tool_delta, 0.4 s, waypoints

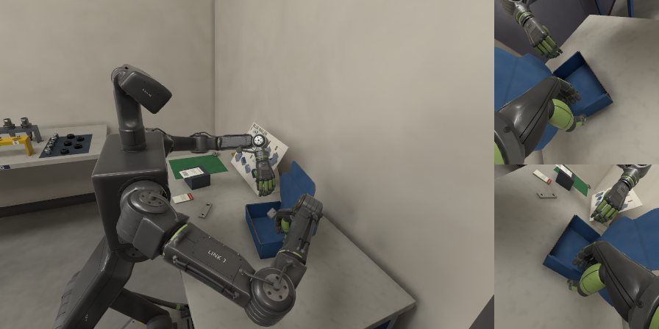R 158 634 707, -2 100 0, -23 0 97, 31, tips 15 24 124, 21 70 125, 4 70 125, -12 70 122, -28 72 109. L 92 632 987, 0 100 1, -23 -1 97, 31, tips 15 -24 124, 21 -70 125, 4 -70 125, -12 -70 121, -27 -72 109. Base. Camera 1569, 2 45 89, 100 -5 0

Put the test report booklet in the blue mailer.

R500499501500500500499i500500500m500501500l500500500 L500499501500500500502t500503500i500497500m500499500r500500500l500500500
